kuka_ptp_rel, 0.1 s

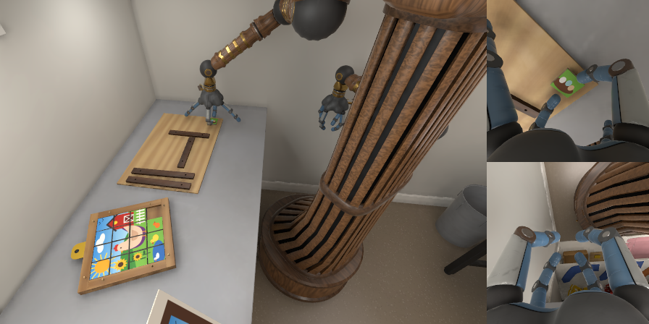R joints -1 -36 1 138 1 -102 -89, 266 -243 23, 0 0 -100, 1 100 0, 50, tips 0 -35 178, 35 0 179, 0 35 179, -35 0 179. L joints -38 82 127 92 -78 -54 76, 643 267 24, 0 0 -100, 74 -67 0, 53, tips 0 36 166, 146 0 158, 0 -36 166, -146 0 158. Torso joints 449. Base. Camera -362 755 785, 59 -41 -70, -56 -83 2

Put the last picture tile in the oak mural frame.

R: GRIP(49.3)
L: PTP_REL {A1 0.06, A2 -0.23, A3 0.04, A4 -0.38, A5 0.02, A6 0.09, A7 0.22}
L: GRIP(44.2)
L: SET_thumb({thumb_x 0.0, thumb_y -3.0, thumb_z -1.0})
L: SET_middle({middle_x 0.0, middle_y 2.0, middle_z 0.0})
